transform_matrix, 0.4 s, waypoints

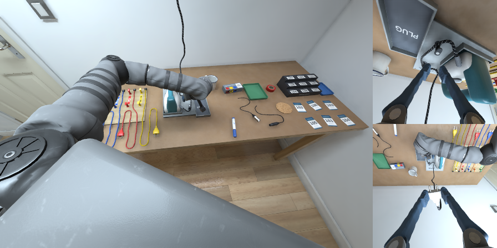R 521 200 1358, 33 29 -90, -66 75 0, 33. L 609 251 860, 42 45 -78, -73 68 0, 24. Camera 85 28 1415, 51 22 -83, 40 -92 0
right matrix: -0.672 -0.662 0.331 0.521 -0.595 0.750 0.290 0.200 -0.440 -0.002 -0.898 1.358; gripper: 0.033
left matrix: -0.531 -0.734 0.423 0.609 -0.577 0.679 0.454 0.251 -0.620 -0.003 -0.784 0.860; gripper: 0.024

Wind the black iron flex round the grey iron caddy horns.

right matrix: -0.672 -0.662 0.333 0.521 -0.594 0.750 0.291 0.200 -0.442 -0.003 -0.897 1.358; gripper: 0.000
left matrix: -0.581 -0.676 0.454 0.581 -0.538 0.737 0.408 0.236 -0.611 -0.007 -0.792 0.973; gripper: 0.045
